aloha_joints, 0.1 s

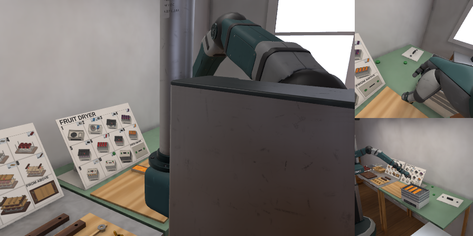R joints -51 62 66 7 42, 516 629 230, -15 45 -88, 94 33 0, 34, tips 15 13 125, 15 81 125, 6 43 74. Torso joints 832. Base. Camera -387 -88 548, 76 60 -26, 62 -78 2
[-0.898, 1.078, 1.152, 0.117, 0.734, 0.36, 0.015, 0.013, 0.125, 0.015, 0.081, 0.125, 0.006, 0.043, 0.074, 0.832, 0.000, 0.000, 0.000]

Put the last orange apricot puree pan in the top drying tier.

[-0.896, 1.083, 1.145, 0.120, 0.733, 0.36, 0.015, 0.013, 0.125, 0.015, 0.081, 0.126, 0.006, 0.043, 0.073, 0.832, -0.041, 0.000, 0.019]
